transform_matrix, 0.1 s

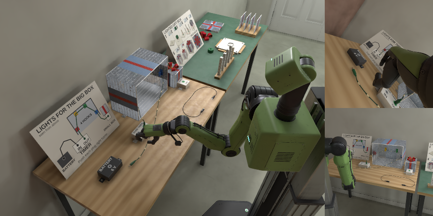R 559 -183 119, 46 -10 -88, 89 7 46, 14, tips 17 26 106, 17 68 107, 7 43 74, -10 41 66. Base. Camera 426 652 1133, 4 -73 -68, -100 -4 -1
matrix: -0.015 0.886 0.463 0.559 0.993 0.068 -0.100 -0.183 -0.120 0.458 -0.881 0.119; gripper: 0.014; thumb: 0.017 0.026 0.106; index: 0.017 0.068 0.107; middle: 0.007 0.043 0.074; ring: -0.010 0.041 0.066
base: 0.000 0.000 0.000

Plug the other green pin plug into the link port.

matrix: 0.088 0.917 0.389 0.572 0.995 -0.103 0.019 -0.178 0.057 0.385 -0.921 0.103; middle: 0.007 0.044 0.073; ring: -0.010 0.041 0.065
